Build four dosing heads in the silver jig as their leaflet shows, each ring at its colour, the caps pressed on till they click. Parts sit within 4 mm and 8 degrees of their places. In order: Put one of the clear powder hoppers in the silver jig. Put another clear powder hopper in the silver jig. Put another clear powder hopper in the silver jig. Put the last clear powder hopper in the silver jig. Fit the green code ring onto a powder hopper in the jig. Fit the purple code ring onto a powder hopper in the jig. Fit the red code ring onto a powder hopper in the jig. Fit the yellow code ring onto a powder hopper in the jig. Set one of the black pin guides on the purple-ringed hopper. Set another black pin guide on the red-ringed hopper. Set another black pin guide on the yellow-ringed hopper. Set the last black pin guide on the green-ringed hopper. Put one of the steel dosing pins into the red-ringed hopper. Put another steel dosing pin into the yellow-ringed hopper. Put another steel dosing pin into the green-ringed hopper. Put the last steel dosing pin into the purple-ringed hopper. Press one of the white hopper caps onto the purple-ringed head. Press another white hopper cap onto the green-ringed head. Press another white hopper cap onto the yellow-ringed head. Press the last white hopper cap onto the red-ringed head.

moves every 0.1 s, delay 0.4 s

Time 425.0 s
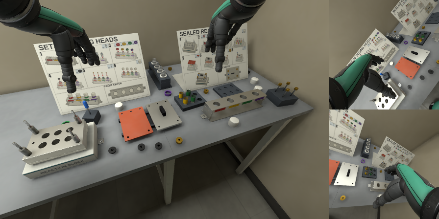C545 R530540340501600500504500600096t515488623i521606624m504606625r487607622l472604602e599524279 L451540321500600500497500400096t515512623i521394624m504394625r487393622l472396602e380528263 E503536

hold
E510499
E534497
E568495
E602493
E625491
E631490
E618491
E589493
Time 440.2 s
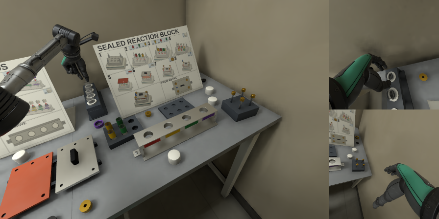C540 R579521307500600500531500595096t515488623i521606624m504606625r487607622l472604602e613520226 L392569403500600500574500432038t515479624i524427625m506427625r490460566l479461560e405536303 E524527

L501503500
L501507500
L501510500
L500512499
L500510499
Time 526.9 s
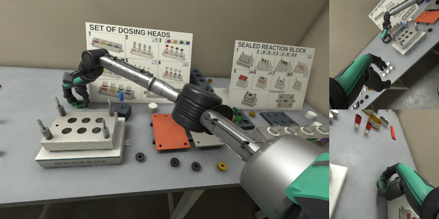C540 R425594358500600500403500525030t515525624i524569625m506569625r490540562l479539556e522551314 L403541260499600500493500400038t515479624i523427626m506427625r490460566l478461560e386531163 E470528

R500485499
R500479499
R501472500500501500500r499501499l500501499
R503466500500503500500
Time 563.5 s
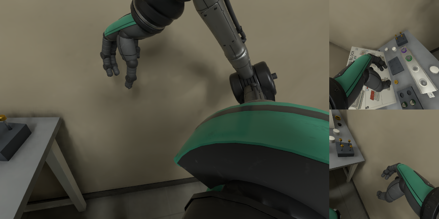C540 R480541321500600500428500569046t515516624i524577625m506577625r490540566l479539559e566536335 L397536217500600500536500407038t515479624i523427626m506427625r490460566l478461560e420531125 E445532

hold
hold
hold
hold
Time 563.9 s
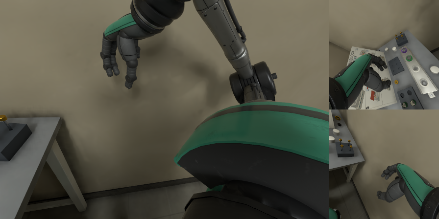C540 R480541321500600500428500569046t515516624i524577625m506577625r490540566l479539559e565536334 L397536217499600500536500407038t515479624i523427626m506427625r490460566l478461560e420531125 E445532

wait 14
E511499
E534497
E566495
E599492
E628489
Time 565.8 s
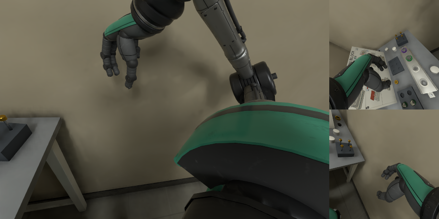C540 R480541321500600500428500569046t515516624i524577625m506577625r490540566l479539559e565536334 L397536217499600500536500407038t515479624i523427626m506427625r490460566l478461560e420531125 E445532

E649487
E661486
E661486
E650487
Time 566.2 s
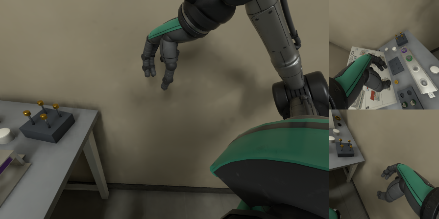C541 R506541323500600500449500586046t515516624i524577625m506577625r490540566l479539559e591536313 L398535244499600500510500401038t515479624i523427626m506427625r490460566l478461560e396531149 E460531

E629489
E599491
E563494
hold
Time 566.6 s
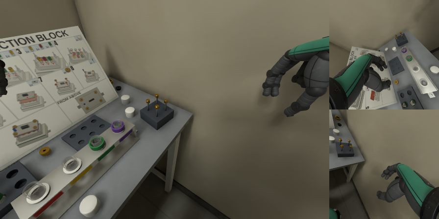C542 R562540299500600500509500600046t515516624i524577625m506577625r490540566l479539559e625535240 L428535299499600500449500414038t515479624i523427626m506427625r490460566l478461560e370530224 E497528

hold
hold
hold
hold
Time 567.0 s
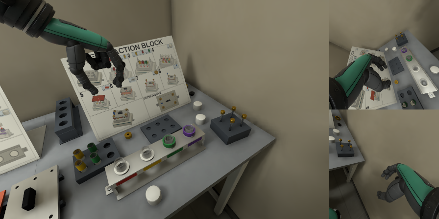C539 R585541268500600500547500588046t515516624i524577625m506577625r490540566l479539559e621536190 L462535320500600500420500440038t515479624i523427626m506427625r490460566l478461560e380531273 E521526

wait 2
Lt500502501i500497501m500499501
Lt500511502i500487502m500492502r500502509l501501503
Lt500522501i499476501m499480502r499493535l502502519
Lt500527498i498475498m498476500r497467552l498483543
Lt500522497i498482496m498476498r498442544l493447542
Lr499448520l490438521
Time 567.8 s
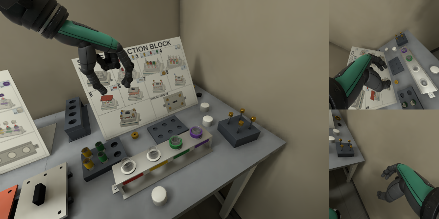C538 R586541266500600500549500587046t515516624i524577625m506577625r490540566l479539559e620536187 L465536321500600500418500442039t515480624i523426626m506427625r490460566l478461560e381531276 E522525

Lr500466501l494455498
Lr500484497l500483494
Lt500494501i500499500m500502500r500497498l502505502
L500498504499497499500t500489501i500505500m500508500r500507500l502514505
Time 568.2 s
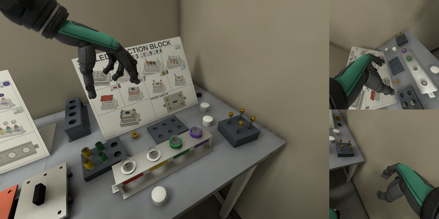C538 R586541266500600500549500587046t515516624i524577625m506577625r490540566l479539559e620536187 L465536321500600500418500442093t515508624i522399626m505401626r487429620l476443605e381531276 E522525

L499496511498493499500t500485501i500510500m500512500r500512500l500505503
L499493520496488498500t500487500i500511499m500512500r500512500l500503502
L499491528494484497500t500487500i500510499m500512500r500511500l500507501
L499489535493481497500t500487500i500511500m500512500r500512500l500507501
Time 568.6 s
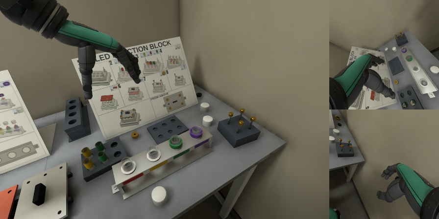C538 R586541266500600500549500587046t515516624i524577625m506577625r490540566l479539559e620536187 L465536321500600500418500442096t515511623i521398626m504394625r487396622l472401605e381531276 E522525

L498487540493480497500t500494500i500507500m500512500r500511500l500505500
L498485543494480497500t500496500i500506500m500505500r500505500l500504500
L498485544494480497500t500498500i500505500m500505500r500503500l500504500
L498485544494481497500t500497500i500502500m500501500
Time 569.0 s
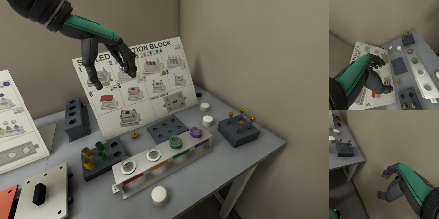C538 R586541266500600500549500587046t515516624i524577625m506577625r490540566l479539559e620536187 L464533328503600495428499431068t515493624i521411625m504409625r488411622l472412609e384531281 E522525

L498486544494481497500t500501500i500501500
L498486543494480497500t500498500i500502500m500501500
L498486543495480497500t501490499i500506500m500504500e526485517
L498487544495480497500t500498500i500501500m500501500
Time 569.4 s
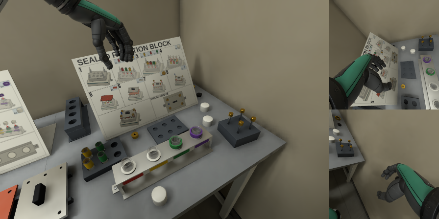C538 R586541266500600500549500587046t515516624i524577625m506577625r490540566l479539559e620536186 L464528345510599487449494414051t515486624i521420625m504420625r488420622l472419609e393531291 E522525

L498488545495480497500t500502500
L498491545494480497500i500497500m500499500
L498493545494480497500
L498499543494480496500
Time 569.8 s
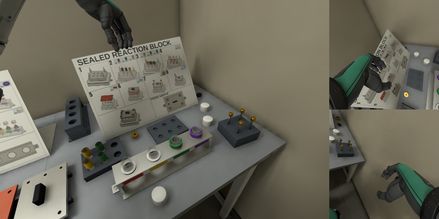C538 R586541266500600500549500587046t515516624i524577625m506577625r490540566l479539559e620536187 L463522362519596482474487404044t515482624i521424625m504422625r488421622l472420609e404527299 E522525

L498505540495480497500
L497512531495480497500
L498516521495481497500
L498516511496483497500
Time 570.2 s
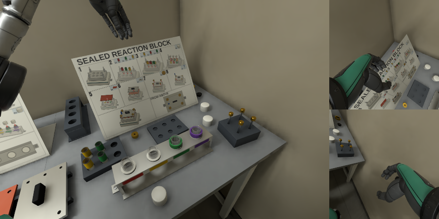C538 R586541266500600500549500587046t515516624i524577625m506577625r490540566l479539559e620537187 L462518380529593479499478402046t515483624i521422625m504422625r488421622l472420609e418519306 E522525

L498513505497487498500
L498507502498492499500
L500503500
hold
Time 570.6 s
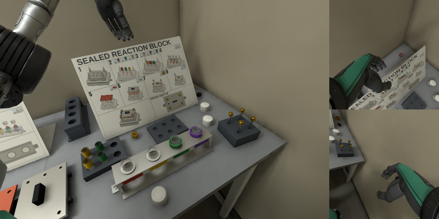C538 R586541266500600500549500587046t515516624i524577625m506577625r490540566l479539559e620536187 L462522392540590481524469408047t515484624i521422625m504422625r488421622l472420609e431514308 E522525

hold
hold
L501506497t500498500i500501500r500502500l500501500
L503513494t500492500i500504500m500502500r500503500l500503500
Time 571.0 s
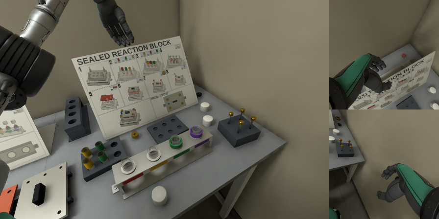C538 R586541266500600500549500587046t515516624i524577625m506577625r490540566l479539559e620537187 L462525394544588483535466413047t515484624i521422625m504422625r488421622l472420609e431516308 E522525

L503520492t500497500i500501500m500501500
L504520491t501488498i500506499m500504499r500502500l500503500e479515498
L504518491t500502500i500501500m500502500e482513497
L503515492t500497500i500503500r500501500
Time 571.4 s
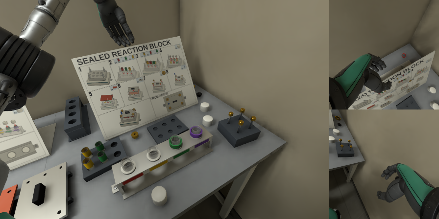C538 R586541266500600500549500587046t515516624i524577625m506577625r490540566l479539559e620537187 L462526394544588483535466413046t515483624i521422625m504422625r488422622l472420609e430517308 E522525

L502509495t499506501i500499501
hold
Li500499500m500501500
Lt500497500i500504500m500503500r500503500l500503500
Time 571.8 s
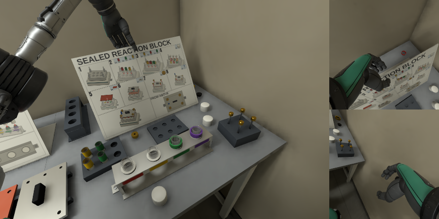C538 R586541266500600500549500587046t515516624i524577625m506577625r490540566l479539559e620536187 L464534390544588483535466413034t516475623i521427625m504425625r488425622l472423609e422524308 E522525

Lt500495500i500506500m500505500r500505500l500505500
Lt500495500m500505500r500505500l500505500
Lt500496500i500506500m500505500r500505500l500505500
Lt500496500i500506500m500505500r500505500l500505500
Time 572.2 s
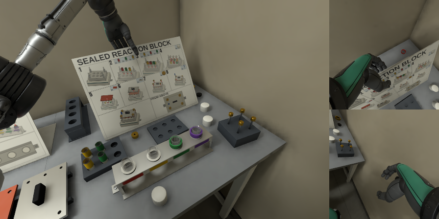C538 R586541266500600500549500587046t515516624i524577625m506577625r490540566l479539559e620536187 L464537389544588483535466413039t515480624i521426626m504425625r488425622l472424609e420526307 E522525

Lt500496500i500506500m500505500r500505500l501505500
Lt500496500i500506500m500505500r500505500l501506500
Lt500496500i500506500m500505500r500505500l500506500
Lt500496500i500506500m500505500r500505500l500505500
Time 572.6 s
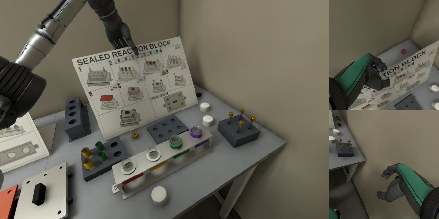C538 R586541266500600500549500587046t515516624i524577625m506577625r490540566l479539559e620536187 L464537389544588483534466413028t515475624i521433626m504431625r488431622l472429609e420526307 E522525

Lt500495500i500507500m500505500r500505500l500505500
Lt500495500i500507500m500505500r500505500l500505500
Lt500500499m500505500r500505500l500505500
Lt500501500m500505500r500506500l500506500
